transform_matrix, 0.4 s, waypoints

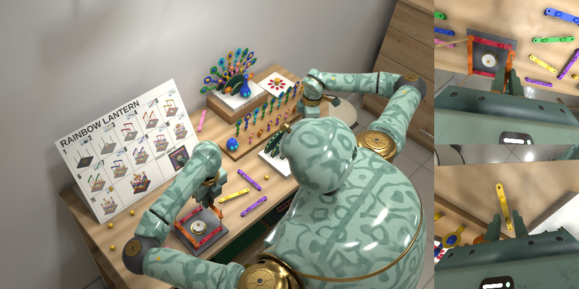R 405 -486 27, 1 -1 -100, -67 75 -1, 26. L 432 38 102, 0 0 -100, -15 -99 0, 11. Base. Camera -29 555 1166, 42 -50 -76, -77 -64 0
right matrix: -0.745 -0.667 0.006 0.405 -0.667 0.745 -0.006 -0.486 -0.001 -0.009 -1.000 0.027; gripper: 0.026
left matrix: 0.988 -0.152 -0.003 0.432 -0.152 -0.988 0.002 0.038 -0.003 -0.001 -1.000 0.102; gripper: 0.011
base: 0.000 0.000 0.000

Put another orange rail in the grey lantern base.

right matrix: -0.745 -0.668 0.007 0.405 -0.668 0.744 -0.006 -0.485 -0.001 -0.009 -1.000 0.015
left matrix: 0.989 -0.150 -0.002 0.431 -0.150 -0.989 -0.001 0.038 -0.002 0.001 -1.000 0.048; gripper: 0.000
